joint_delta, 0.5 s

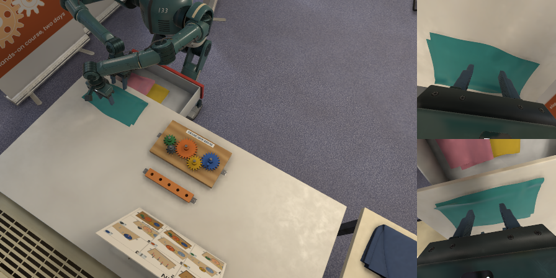R joints 109 11 -104 96 -88 75 -98, 465 23 872, 26 2 -97, -4 100 1, 56. L joints 106 4 -114 56 -62 82 49, 566 28 869, -2 -1 -100, 5 -100 1, 56. Torso joints 260. Base. Camera 947 762 1955, -39 -18 -90, -53 85 6

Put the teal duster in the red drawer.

R468496469514444463526500 L470509488528484459524500 B500500500
